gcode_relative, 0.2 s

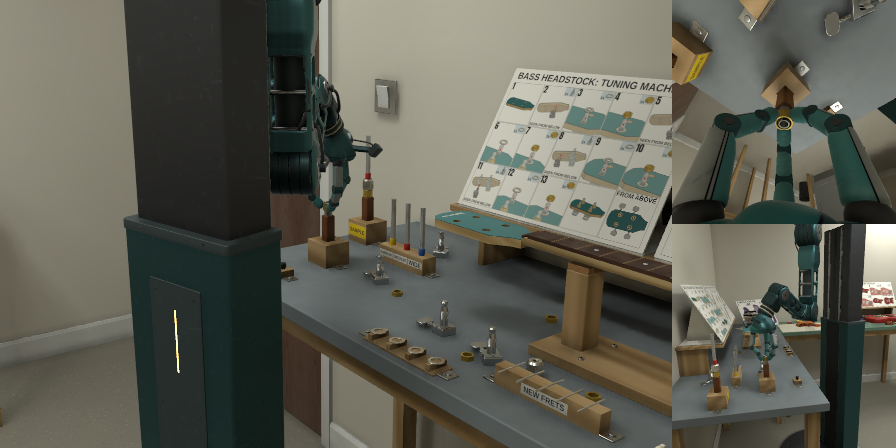R 359 161 972, -1 7 -100, -100 0 1, 16, tips 0 -17 152, 15 8 152, -14 8 152. Base. Camera -857 -884 1362, 74 62 -26, 64 -77 0

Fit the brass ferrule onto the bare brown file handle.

G91 G1 X0.0 Y-0.5 Z-5.3 A-1.9 B-0.9 C0.0 S0.5
M100 (thumb) 0.0 11.9 -7.4
M100 (index) -12.8 -8.4 -11.7
M100 (middle) 12.8 -8.5 -11.7
